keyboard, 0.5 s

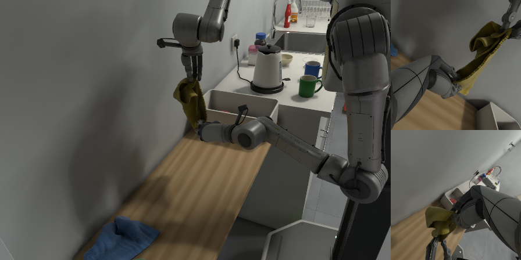R -41 425 1005, 1 100 0, 10 0 99, 0, tips 18 47 132, 26 64 136, 6 61 135, -11 56 131. L 1 602 975, -17 36 92, 98 0 18, 0, tips 18 -46 132, 27 -58 135, 5 -57 134, -11 -54 131. Camera 818, -3 54 84, 100 6 0

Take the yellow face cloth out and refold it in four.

R> d5 f8 w14 q6 L> a6 r5 s11 k2 e2 thumb 0 -1 0
